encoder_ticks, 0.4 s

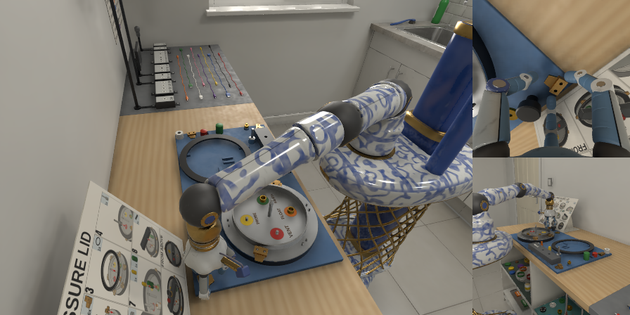R joints -34 75 -32 35 32 75 2, 649 278 33, 0 1 -100, 97 24 0, 49, tips 0 -33 146, 29 16 146, -28 16 146. Torso joints 524. Base. Camera 671 573 639, -20 -74 -64, -97 24 3
1660,2902,1687,2451,2417,2897,2068,49,0,-33,146,29,16,146,-28,16,146,524,0,0,2048

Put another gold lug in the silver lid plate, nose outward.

1660,2907,1689,2453,2417,2890,2067,49,0,-32,146,28,16,146,-28,16,147,524,0,0,2048
